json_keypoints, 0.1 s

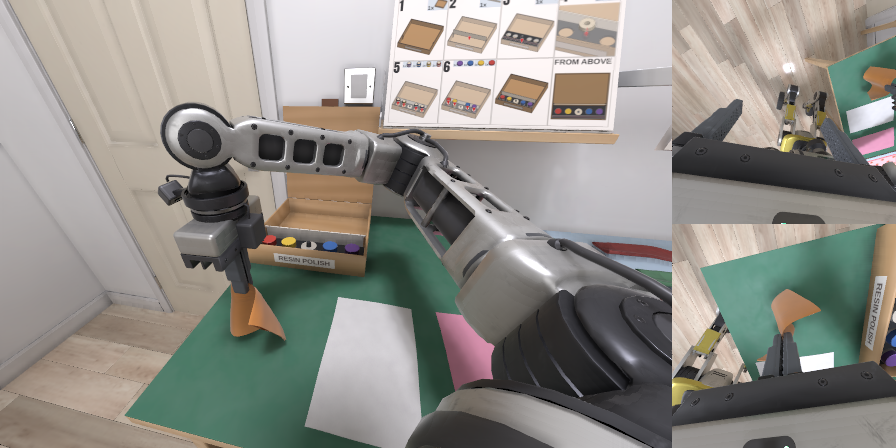R 386 -122 128, 0 0 -100, 63 -77 0, 2. L 329 234 379, 0 0 -100, 0 -100 0, 110. Base. Head -42 30. Camera 107 -61 373, 64 -58 -50, -67 -74 0
{"right": {"points": [386.0, -122.2, 247.8, 379.1, -113.7, 127.9, 392.9, -130.5, 127.8]}, "left": {"points": [329.0, 233.6, 498.6, 329.1, 168.6, 378.6, 328.9, 298.6, 378.5]}, "base": [0.0, 0.0, 0.000], "head": [-0.733, 0.523]}

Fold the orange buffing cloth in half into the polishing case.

{"right": {"points": [385.8, -121.9, 247.9, 379.6, -114.3, 127.9, 392.3, -129.8, 127.9]}, "base": [-0.1, 0.0, 0.000]}
